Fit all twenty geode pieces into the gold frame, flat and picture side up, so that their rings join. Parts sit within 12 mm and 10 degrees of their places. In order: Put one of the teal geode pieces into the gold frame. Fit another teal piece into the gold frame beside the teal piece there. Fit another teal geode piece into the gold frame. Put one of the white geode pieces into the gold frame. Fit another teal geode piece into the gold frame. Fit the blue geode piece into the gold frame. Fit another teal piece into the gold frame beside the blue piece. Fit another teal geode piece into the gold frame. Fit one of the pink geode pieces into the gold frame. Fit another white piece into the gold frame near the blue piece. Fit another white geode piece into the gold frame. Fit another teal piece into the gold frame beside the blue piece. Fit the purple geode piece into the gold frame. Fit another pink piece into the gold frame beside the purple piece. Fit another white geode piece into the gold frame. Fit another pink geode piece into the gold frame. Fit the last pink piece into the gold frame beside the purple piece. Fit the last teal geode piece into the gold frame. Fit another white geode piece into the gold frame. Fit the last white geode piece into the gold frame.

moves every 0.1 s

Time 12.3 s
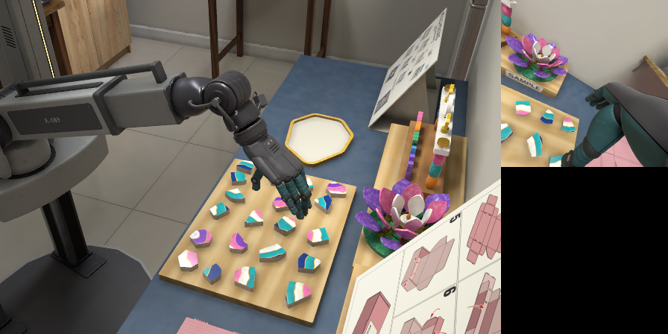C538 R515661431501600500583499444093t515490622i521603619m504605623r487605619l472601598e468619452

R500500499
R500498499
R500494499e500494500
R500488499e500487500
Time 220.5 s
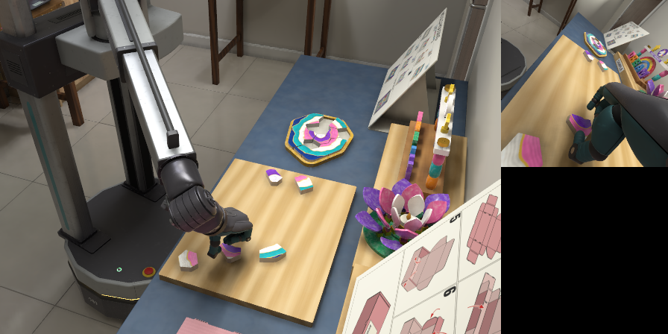C538 R487707441500600499561501579024t516518606i516578605m506535585r491531577l482532567e464653440

Ri500501500m500501502
hold
Rt500502499i500499500
R500500500500503500500t500502500i500498500r500500499
R500499499500507500500t500505499i500495499m500499497r500499496l500500498
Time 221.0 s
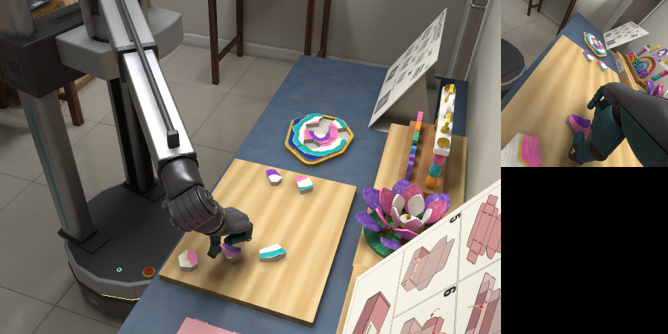C538 R487707441500600500562501578024t516518606i516578605m506536587r491531579l482532570e464653440

R501499499500515500500t500501500i500499500m500501500r500500499l500500501
R501500499500523500500m500500501
R501500500500530500500m500501502r500500501
R501500500499534500500t500499500
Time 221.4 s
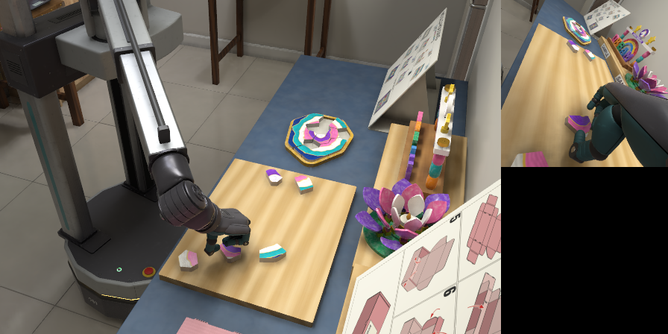C538 R488707441499600500583501556022t516519606i516577605m506536587r491531578l482532570e458652445

R502500500499536500500
R502500499499536499500
R502500499500537499500
R501500499500537500500
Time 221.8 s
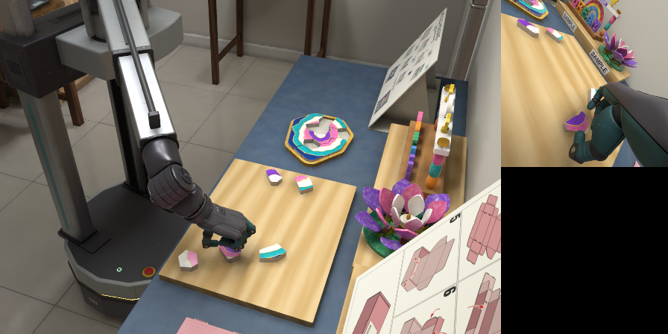C538 R488707441500600500599500514023t516519606i516577605m506536587r491531579l482532570e452652458

R501500500499537500500
R502500500499537500500
R502500500499536500500
R502500499499536500500
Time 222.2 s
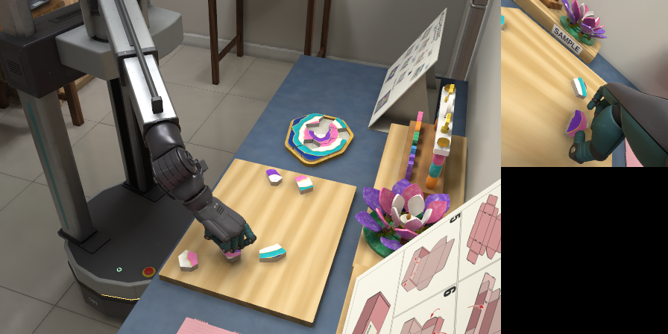C538 R488707440500600501589500455023t516519606i516577605m506536587r491531579l482532570e453652471

R502501499499536500500
R502501499499536501500
R502500500499536501500
R503500500499537501500
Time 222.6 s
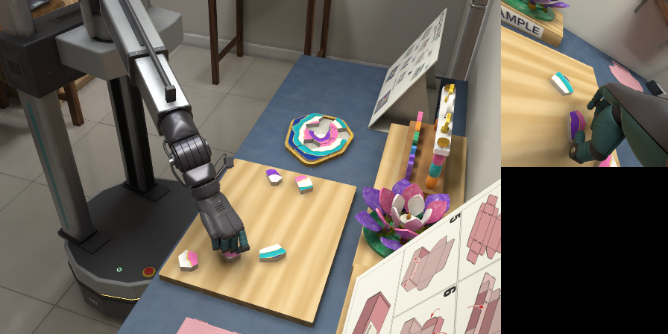C538 R489707440500600500555500417023t516519606i516577605m506536587r491531579l482532570e459651482

R503500499499537500500
R502501499499537501500
R502501499500535501500
R502501499500533501500
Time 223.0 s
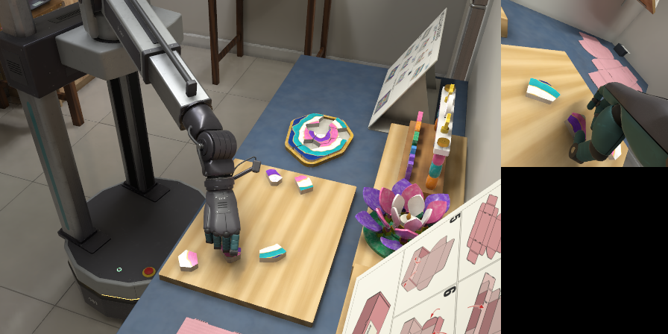C538 R489707440501600500506500400023t516519606i516577605m506536587r491531579l482532570e471651488

R502502499500527501500
R501503499499520501500
R501504499500512501500
R500504499500505501500
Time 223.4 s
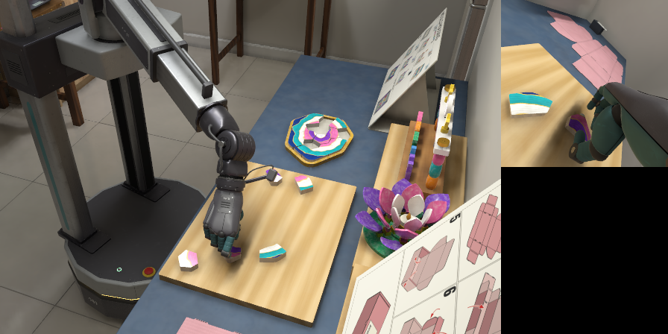C538 R490708440501600499476500403023t516519606i516577605m506536587r491531579l482532570e479653487

hold
hold
hold
R501505500
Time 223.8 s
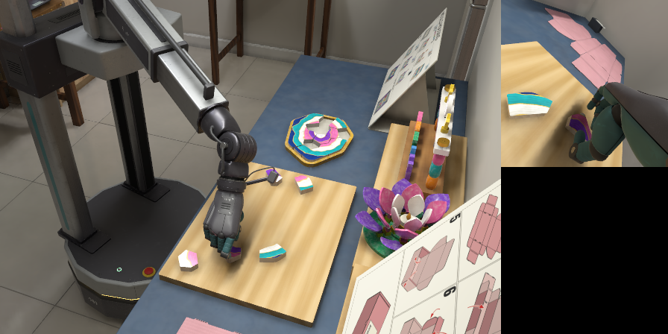C538 R490708439500600499475499403023t516519606i516577605m506536587r491531579l482532570e479653487

R501509500
R501509500
R500506500
R500503500
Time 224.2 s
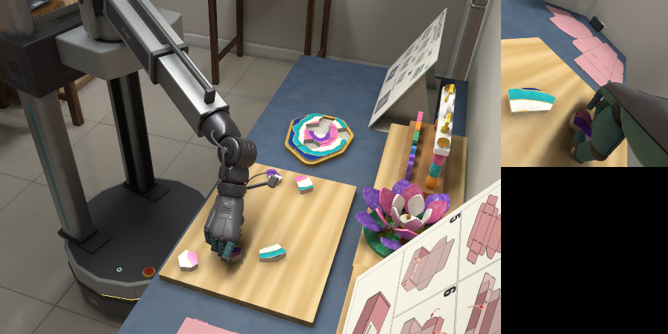C538 R490712440500600499475499403023t516519606i516577605m506536587r491531579l482532570e479656487

Rt500501499i500498500
R501501499t501504498i501495500
Rt501508498i501492500
R500501500i501495500
